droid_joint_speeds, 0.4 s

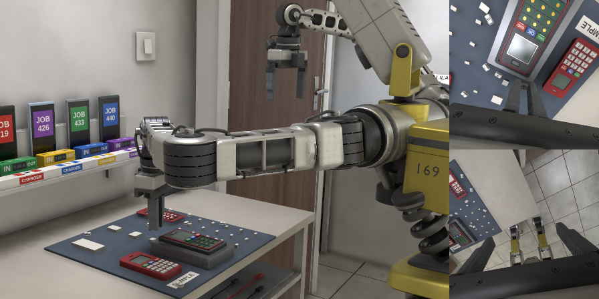R joints 134 17 -102 82 -49 98 -117, 401 -44 332, 0 0 -100, 0 -100 0, 110. L joints 82 77 -82 106 88 -90 -124, 397 388 70, 0 0 -100, -46 89 0, 13. Torso joints 286. Base. Camera -486 1020 466, 71 -67 -20, -68 -73 2

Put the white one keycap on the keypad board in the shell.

[0.00, 0.00, 0.00, 0.00, 0.00, 0.00, 0.00, 0.00, -0.08, 0.42, 0.04, 0.77, 0.01, 0.05, -0.11, 0.90, 0.000, 0.000, 0.000, 0.000]
